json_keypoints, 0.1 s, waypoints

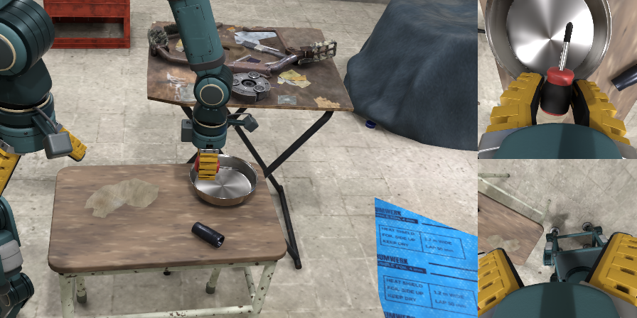R 520 71 830, 0 0 -100, 0 -100 0, 87. L 454 504 571, 0 0 -100, 70 -72 0, 32. Camera 1038 -230 1321, -45 65 -61, 77 63 11
{"right": {"points": [520.0, 71.0, 950.0, 520.2, 124.6, 830.0, 520.2, 17.6, 830.0]}, "left": {"points": [453.7, 504.2, 691.2, 472.1, 485.2, 571.3, 435.5, 522.9, 571.2]}}

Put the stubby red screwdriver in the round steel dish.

{"right": {"points": [520.1, 71.0, 949.9, 520.2, 124.5, 829.9, 520.2, 17.5, 829.9]}, "left": {"points": [454.3, 549.1, 689.2, 471.7, 532.9, 569.3, 439.1, 565.9, 569.2]}}
